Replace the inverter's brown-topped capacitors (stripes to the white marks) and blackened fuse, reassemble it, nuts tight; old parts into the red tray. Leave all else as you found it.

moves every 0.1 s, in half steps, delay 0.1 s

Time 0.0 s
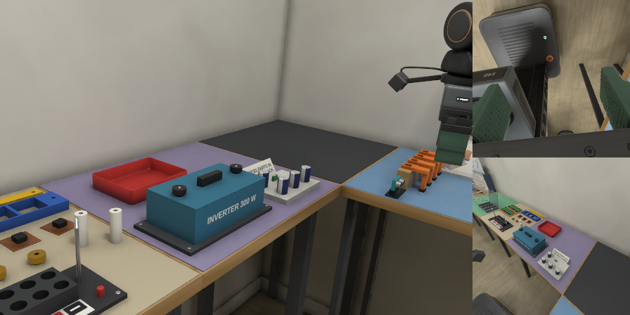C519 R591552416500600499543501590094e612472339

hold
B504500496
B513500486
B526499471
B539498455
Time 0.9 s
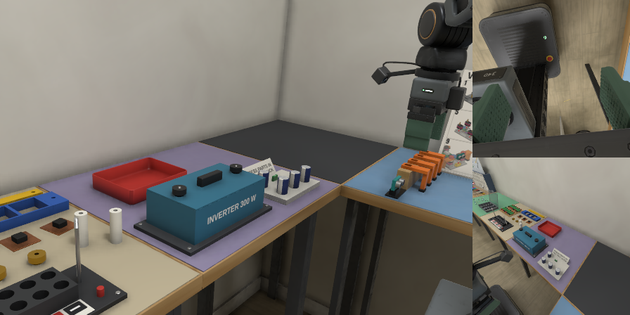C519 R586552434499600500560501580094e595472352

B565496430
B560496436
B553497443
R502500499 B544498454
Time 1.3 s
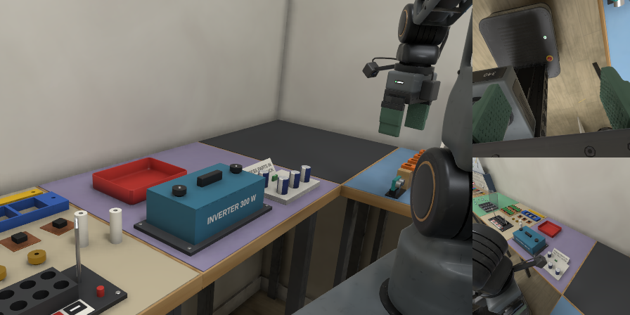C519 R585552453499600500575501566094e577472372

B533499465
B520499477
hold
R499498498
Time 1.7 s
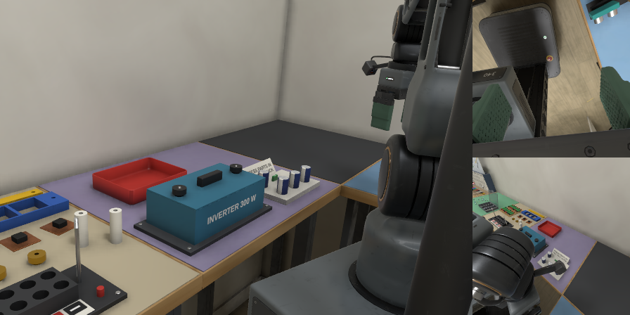C519 R585552462499600500580501560094e569472384

hold
hold
hold
hold
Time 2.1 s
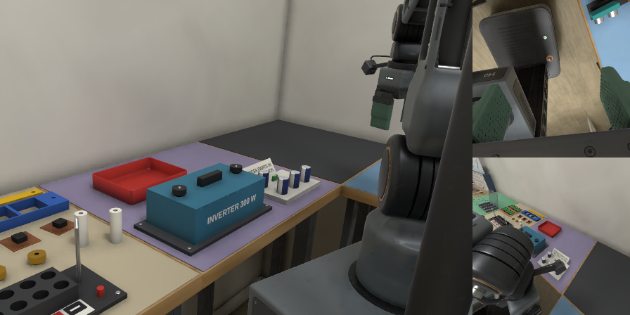C519 R585552462499600500580501560094e568472384

R482502497500506500460 B500500500
R460506497500518500460
R432512493500550500460
R412516491500582500500
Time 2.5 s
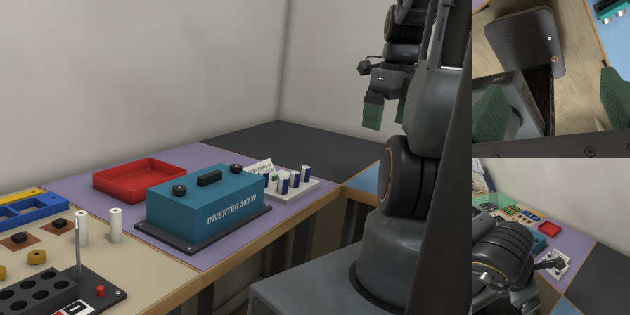C519 R579553462500600500586501551094e568472384

R402516490503600501500
R402516490501606502460
R402516490501608502460
R402516490501610502500
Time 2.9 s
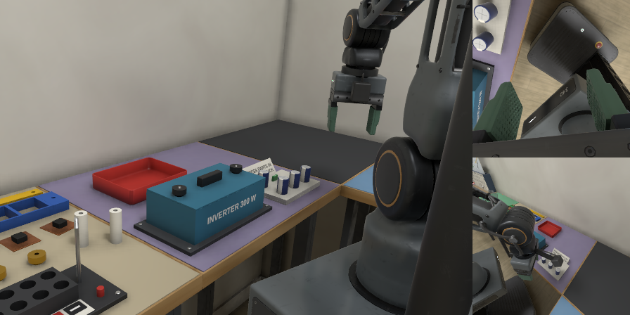C519 R559556459500600500598500482064e568472382

R399516490501610502500
R399516490502610503500
R398516491501612502500
R398516491499614503500
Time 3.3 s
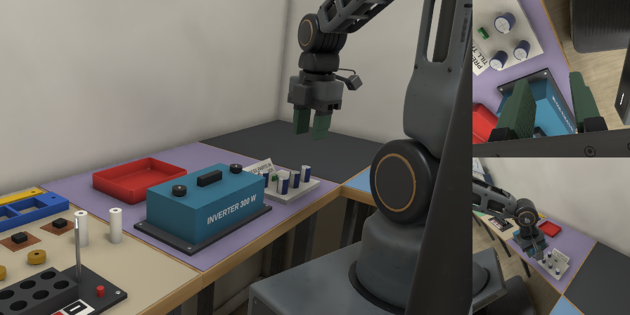C519 R538559457501600501556500417038e568472385

R396518492499614503500
R398518491501612502500
R402516490501604502500
R408518492501592502500
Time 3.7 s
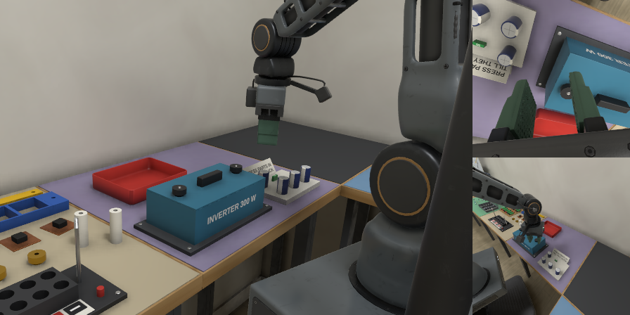C519 R517563455501600500479500402038e562473393

R432520493501562502500
R457522496501532502500
R483516499
hold
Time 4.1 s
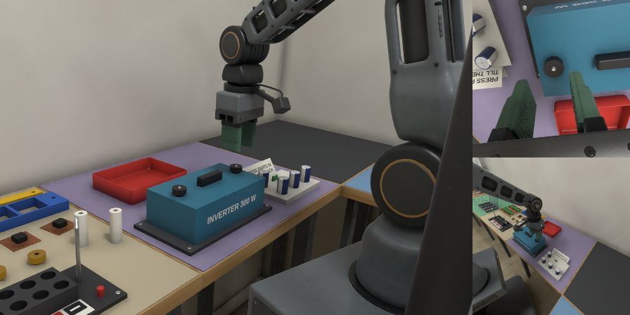C519 R505567453501600500444501417038e555475399

hold
hold
hold
R502512499
R502528496
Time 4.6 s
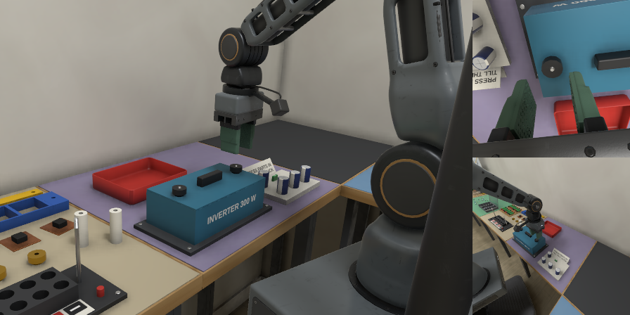C519 R505568453500600500444500417038e554475399

R502544496
R501550497
R502540499
R500526500
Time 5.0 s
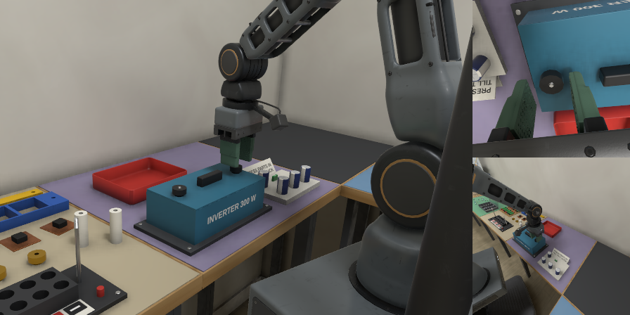C519 R505576453501600500444500417038e552476402

R500512500
hold
hold
R500498500498500501462
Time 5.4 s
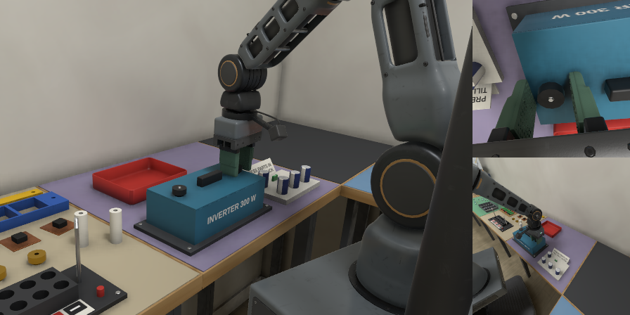C519 R505579453500600500444500417038e550477403

hold
hold
hold
hold
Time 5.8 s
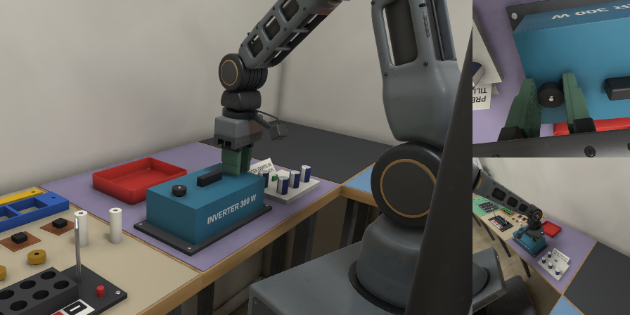C519 R505579453500600500444500417025e550477403

hold
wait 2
R500500500500474500500
R500500500500444500500
R500500500500410500500
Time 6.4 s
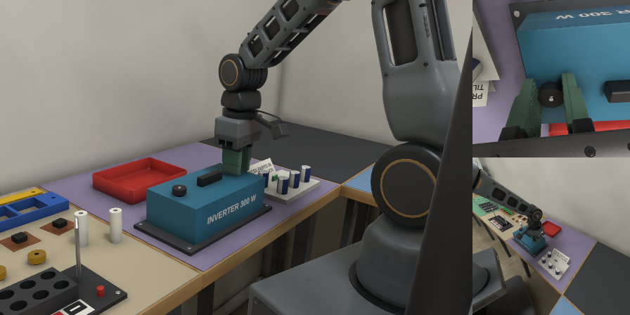C519 R505579453500600500454500411024e550477403

R500500500500390500500
R500500500502378499500
R500500500502378499500
R500500500500376500500
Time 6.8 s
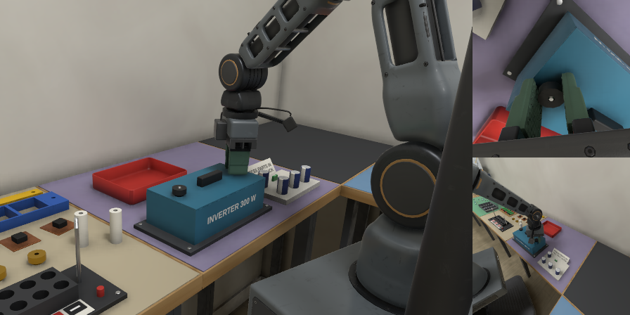C519 R505579453500600500531500405024e550477403

R500500500502378499500
R500500500502378499500
R500500500500376500500
R500500500500378500500
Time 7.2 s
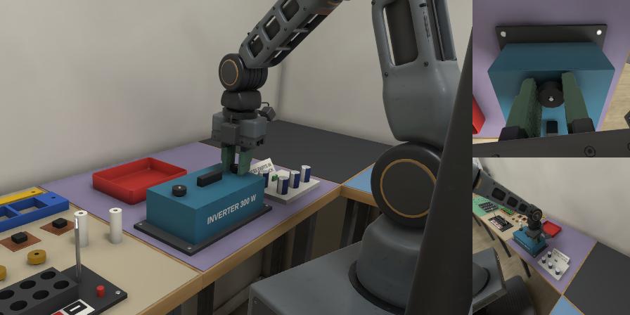C519 R505579453500600500593500464024e551477403

R500500500500376500500
R500500500502378499500
R500500500502378499500
R500500500501376497500
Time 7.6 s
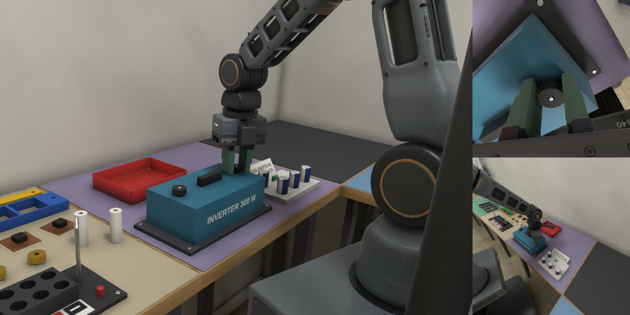C519 R505579453500600500592500540024e551477403

R500500500501376497500
R500500500502378499500
R500500500502376499500
R500500500502376499500
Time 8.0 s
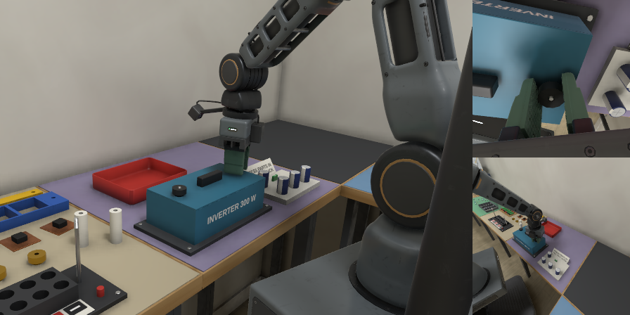C519 R505579453499600499516501599024e551477403

R500500500502376499500
R500500500502378499500
R500500500502378499500
R500500500502378499500
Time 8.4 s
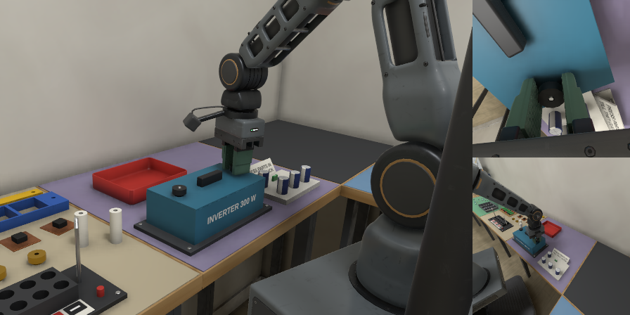C519 R505579453500600499433500574024e551477403

R500500500502376499500
R500500500502376499500
R500500500502382499510
R500500500502400499507
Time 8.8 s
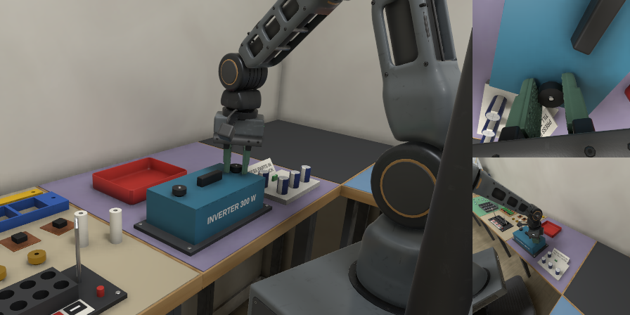C519 R505579453500600499400500495024e550477403

R500500500500424500500
R500500500500458500500
hold
hold
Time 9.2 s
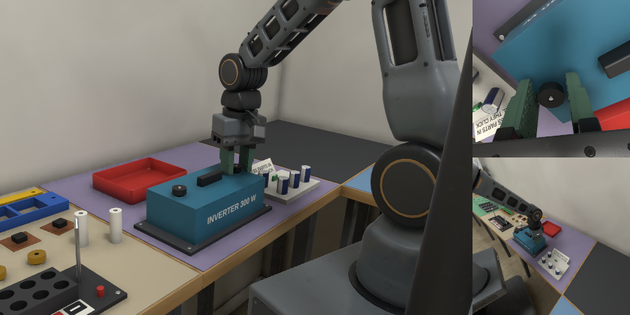C519 R505579453500600499413500451031e551477403

hold
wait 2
R500500500500526500500
R500500500500558500500
R500500500500588500500
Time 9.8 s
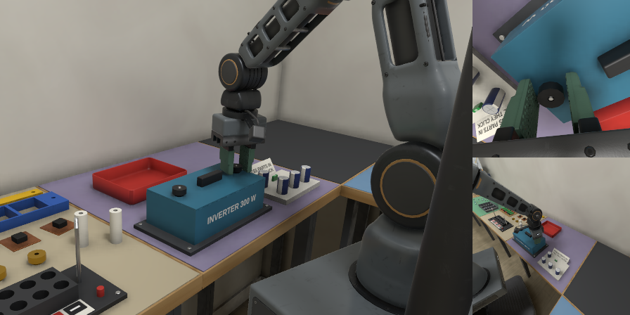C519 R505579453500600500410500457031e551477403

R500500500500610500500
R500500500500620500500
R500500500501624502500
R500500500501622502500
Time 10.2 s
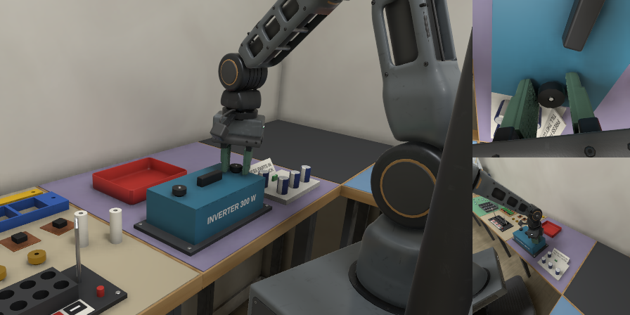C519 R505579453500600500404500529031e551477403

R500500500500622500500
R500500500500624500500
R500500500500624500500
R500500500500624500500
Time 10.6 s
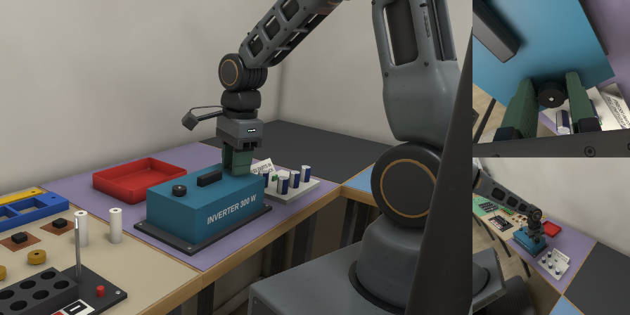C519 R505579453500600500462500592031e551477403

R500500500500622500500
R500500500501622502500
R500500500501624502500
R501500502499622503500
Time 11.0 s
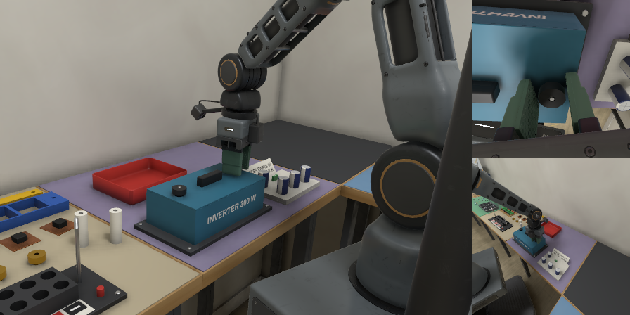C519 R505579452500600500548500588031e550477403

R501500502498622501500
R500500500500624500500
R499500498500624500500
R500500500501624502500
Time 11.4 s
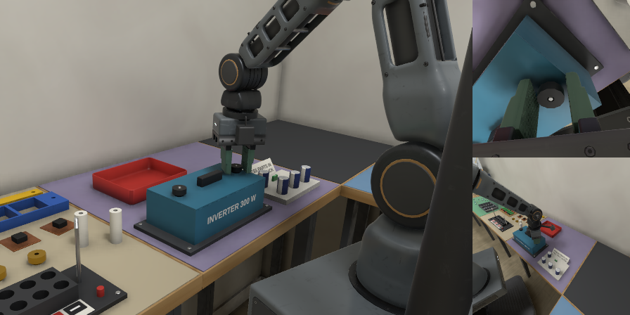C519 R505579453500600500598500518031e550477403

R501500502501622502500
R500500500500622500500
R500500500498622501500
R500500500501622502500
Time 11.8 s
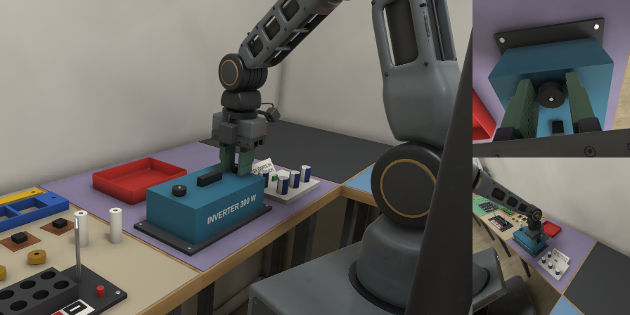C519 R505579453500600500576500435031e550477403

R500500500501622502500
R499500498500624500500
R500500500500620500482
R500500500500602500500
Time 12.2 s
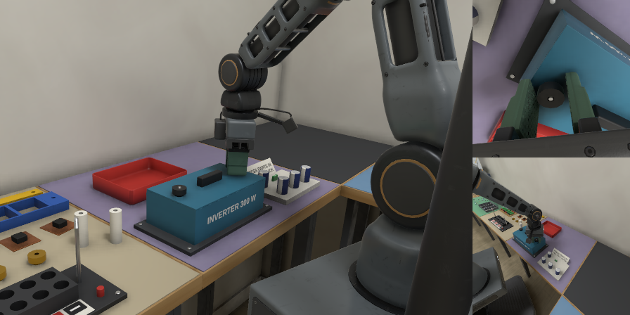C519 R505579453500600500509500400031e550477403

R500500500501570502500
R500500500500516500500
R500500500500460500500
R500500500500414500500
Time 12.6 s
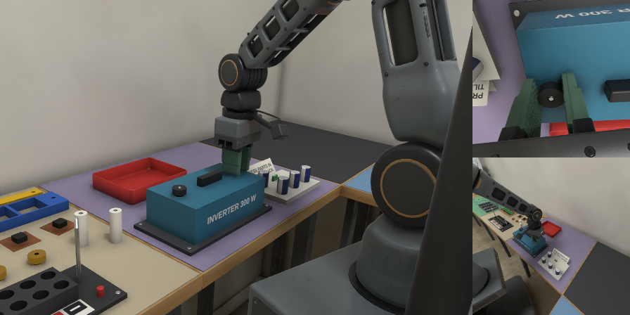C519 R505579453500600500450500413024e550477403

R500500500500390500500
R500500500500380500500
R500500500499378498500
R500500500499378498500
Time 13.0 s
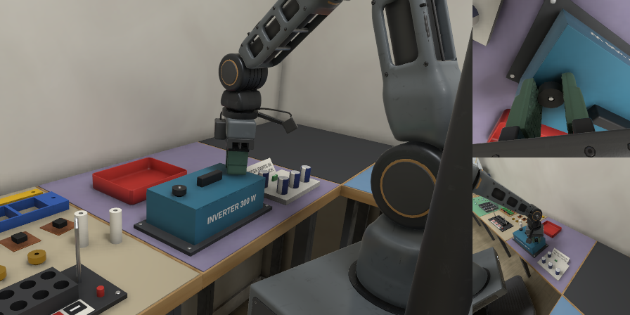C519 R505579453500600500520500402024e551477403

R500500500501376497500
R500500500501376497500
R500500500499376498500
R500500500499378498500
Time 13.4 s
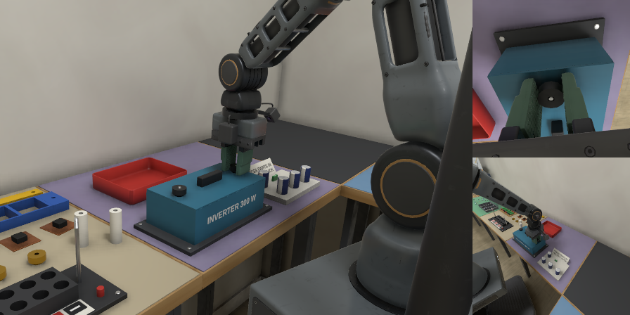C519 R505579453500600500589500454024e551477403

R500500500499378498500
R500500500501378497500
R500500500501378497500
R500500500501376497500
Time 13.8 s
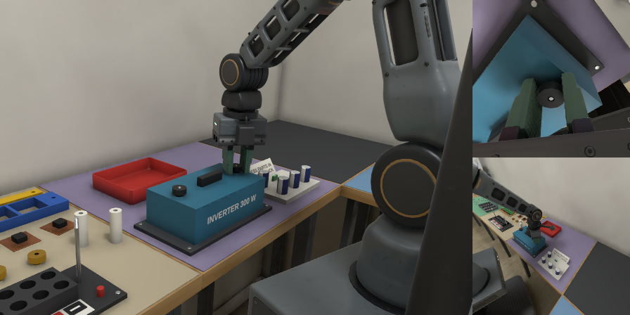C519 R505579453499600500592501540024e551477403

R500500500501376497500
R500500500502378499500
R500500500502376499500
R500500500502378499500
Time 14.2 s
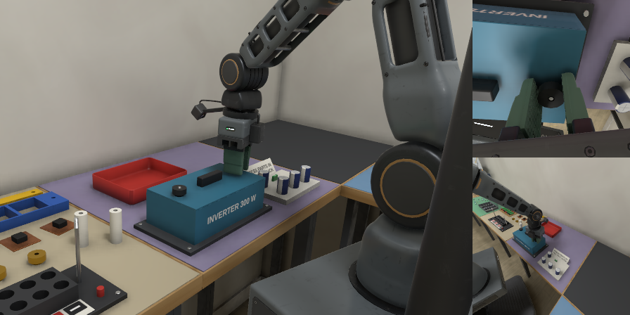C519 R505579453499600499526501597024e551477403

R500500500502378499500
R500500500502378499500
R500500500502378499500
R500500500502378499500
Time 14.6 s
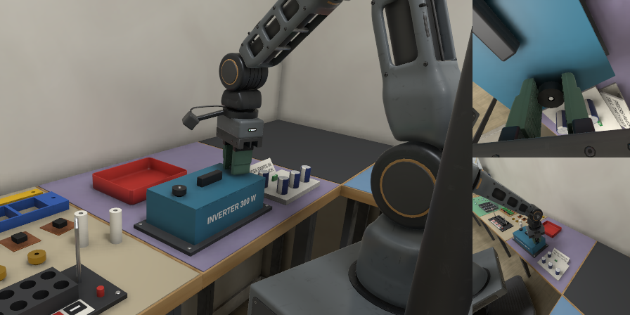C519 R505579453500600499451501587024e551477403

R500500500503378501500
R499500498503376501500
R499500498502382499510
R499500498500398500507
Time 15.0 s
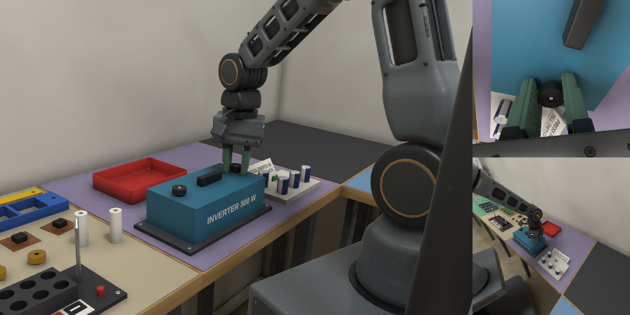C519 R505579453500600500400500506024e551477403

R500500500500424500500
R500500500500456500500
hold
hold
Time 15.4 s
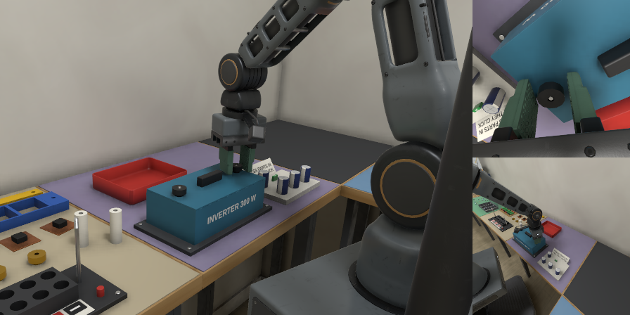C519 R505579453500600500413500451033e551477403

hold
hold
hold
R500498500500528500500
R500498500500558500500
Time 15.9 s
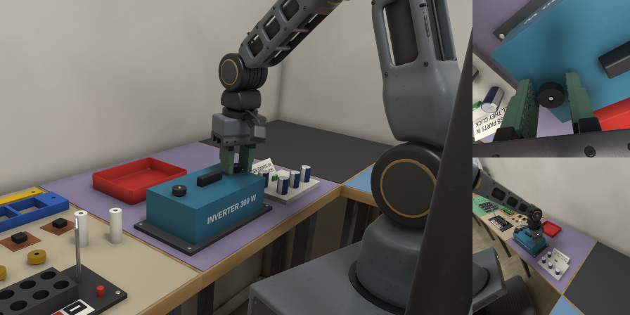C519 R505579453500600500412500452031e551477403

R500500500500588500500
R500500500500608500500
R500500500500620500500
R500500500501624502500
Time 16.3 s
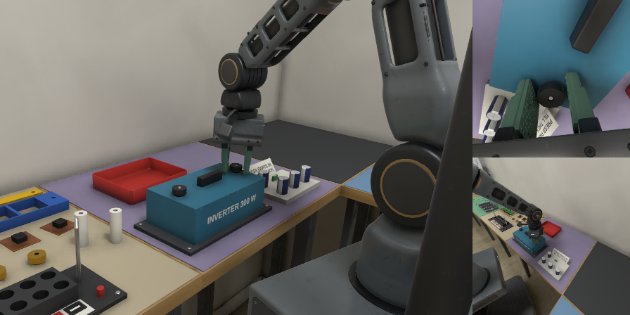C519 R505578453500600500402500518031e551477403

R500500500501622502500
R500500500500622500500
R500500500500622500500
R500500500500624500500
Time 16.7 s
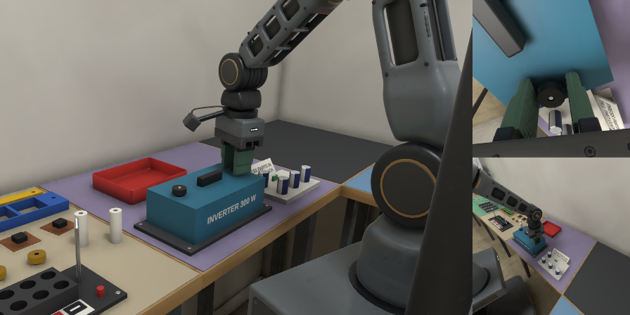C519 R505578453500600500451500587031e551477403

R500500500500624500500
R500500500501622502500
R500500500501624502500
R502500499499622503500
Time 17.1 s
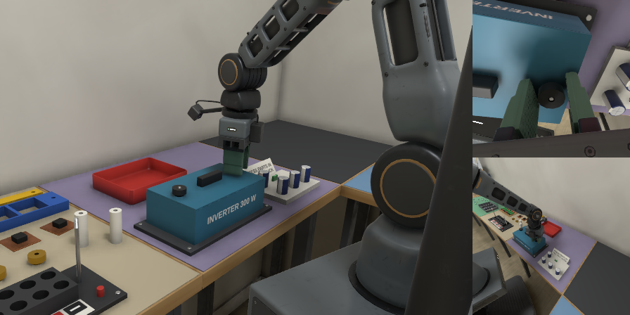C519 R505579453500600501538499593031e551477403

R500500500498624501500
R500500500500624500500
R500500500500624500500
R500500500501622502500
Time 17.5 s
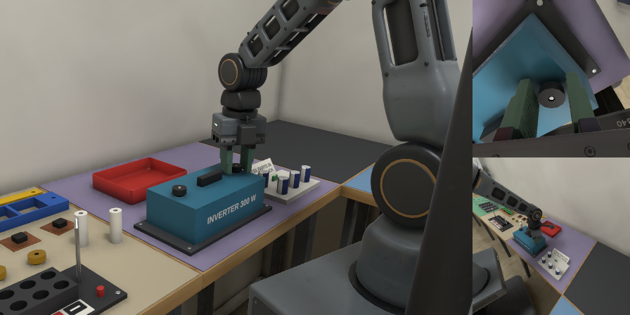C519 R505579453500600500596500529031e551477403

R500500500501624502500
R500500500500624500500
R500500500498622501500
R500500500499622503500
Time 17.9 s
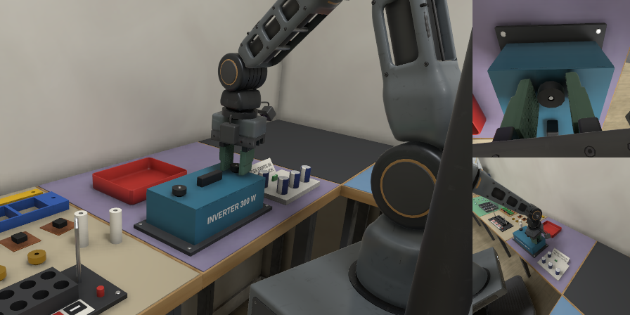C519 R505579453500600500583500444031e551477403

R500500500501624502500
R500500500500624500500
R500500500500622500500
R500500500500620500482
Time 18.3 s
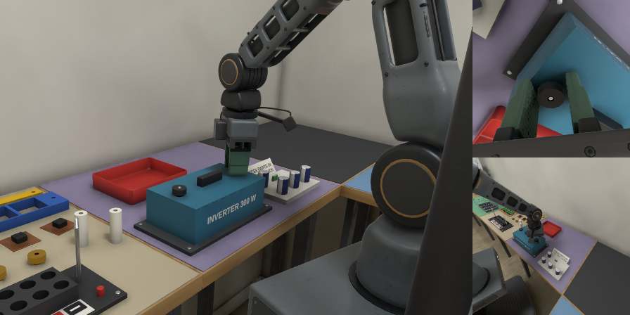C519 R505579453500600500508500400031e551477403

R500498500500600500500
R500500500500570500500
R500500500501514502500
R500500500500460500500
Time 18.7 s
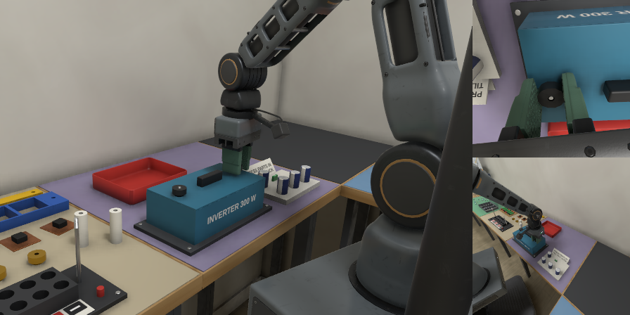C519 R505579453500600500448500414024e551477403

R500500500500416500500
R500500500500390500500
R500500500500378500500
R500500500500376500500
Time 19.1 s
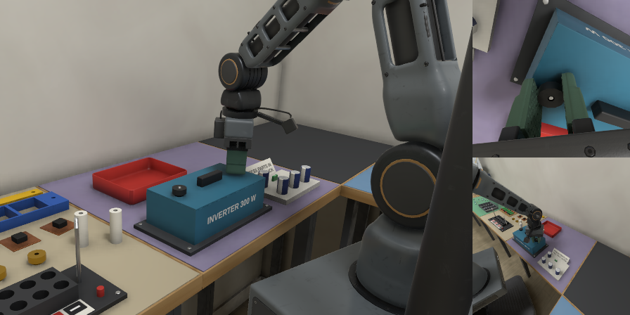C519 R505578453500600500509500400024e551477403

R500500500500376500500
R500500500502378499500
R500500500502378499500
R500500500502376499500
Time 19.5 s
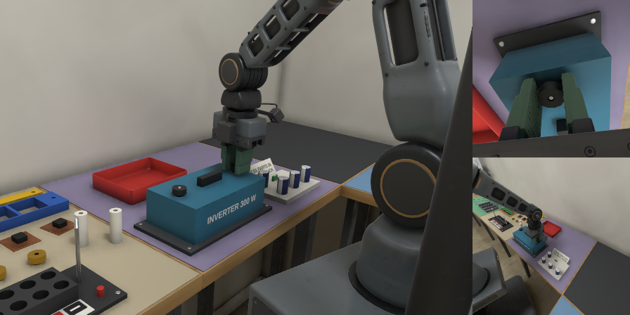C519 R505578453500600500583500444024e551477403

R500500500499376498500
R500500500501378497500
R500500500501376497500
R500500500501376497500
